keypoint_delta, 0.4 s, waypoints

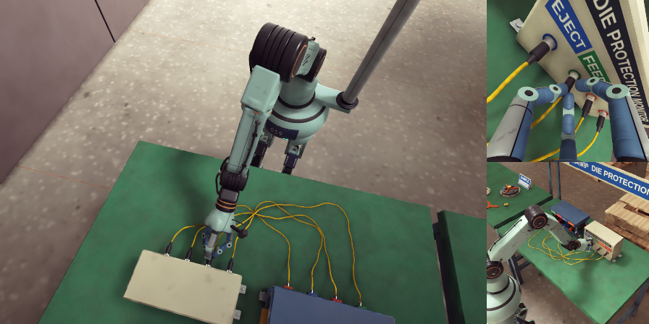R -66 784 116, -26 58 -77, -92 -38 2, 11, tips 0 -9 144, 18 10 144, -10 7 146. Base. Camera 867, 3 87 49, 100 -4 0

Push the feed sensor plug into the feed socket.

R511470544518507499481492499t500483501i512507501m486508500 B500500500
